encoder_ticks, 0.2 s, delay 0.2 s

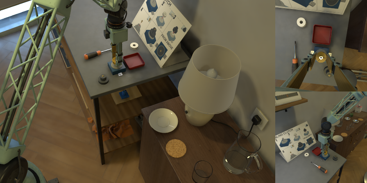R joints -42 46 94 0 41 -137, 649 564 82, 0 0 -100, 0 -100 0, 47. Torso joints 146. Camera 251 -539 1266, 27 56 -78, 92 -39 4
1566,2566,3115,2048,2509,485,47,146

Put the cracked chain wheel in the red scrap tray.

1590,2584,3025,2049,2585,461,41,146
